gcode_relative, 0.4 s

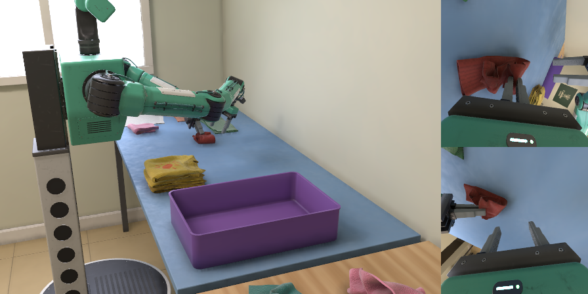R 596 184 101, -33 15 -93, 50 -81 -31, 62. L 548 296 44, 12 -79 -60, 9 -59 80, 8. Base. Camera -58 -1732 740, 31 89 -34, 94 -33 -2

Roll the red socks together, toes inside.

T1 G91 G1 X-4.2 Y18.5 Z-7.7 A1.8 B-0.3 C-11.6 S62.3
T2 G91 G1 X0.0 Y0.0 Z0.0 A0.0 B0.0 C0.0 S6.2
